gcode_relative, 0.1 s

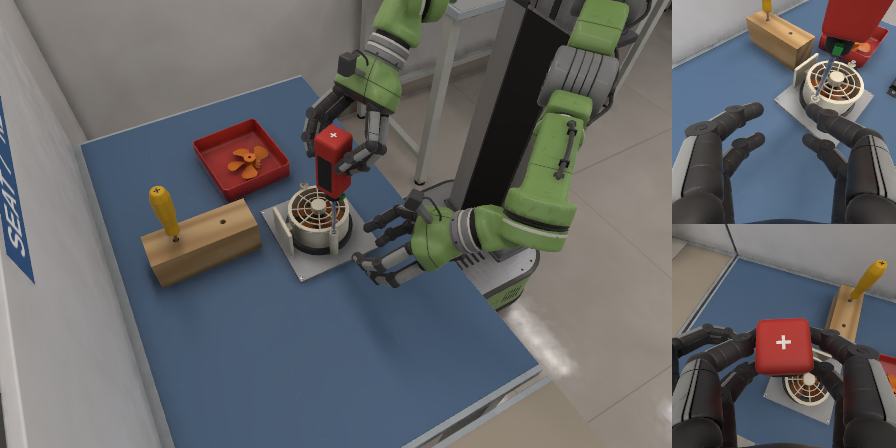R 576 200 249, 65 25 -72, 37 -93 1, 35, tips 18 -26 146, 18 25 146, -18 26 146, -18 -25 145. L 558 297 130, 54 -57 -62, -73 -68 0, 42, tips 19 29 147, 18 -29 146, -18 -29 146, -18 29 147. Base. Camera 818 650 747, -30 -54 -79, -88 48 1

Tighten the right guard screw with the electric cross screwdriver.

T1 G91 G1 X-0.3 Y-0.3 Z0.6 A0.0 B0.0 C0.0 S20.2
T2 G91 G1 X0.0 Y0.0 Z0.0 A0.0 B0.0 C0.0 S41.9
